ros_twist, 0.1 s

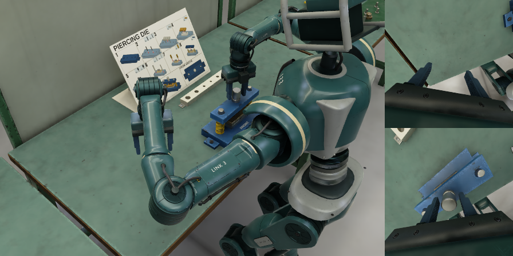R 339 -63 976, 0 0 -100, -44 -90 0, 48. L 330 361 1036, 0 1 -100, -64 -76 -1, 80. Base. Camera -256 884 1834, 47 -56 -68, -76 -65 0

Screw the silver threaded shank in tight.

right_twist: {linear: {x: 0.000, y: 0.000, z: 0.000}, angular: {x: -0.01, y: 0.01, z: 2.23}}
right_gripper: {position: 0.047}
left_twist: {linear: {x: 0.000, y: 0.000, z: 0.000}, angular: {x: 0.00, y: 0.00, z: 0.00}}
left_gripper: {position: 0.080}
cmd_vel: {linear: {x: 0.000, y: 0.000}, angular: {z: 0.00}}
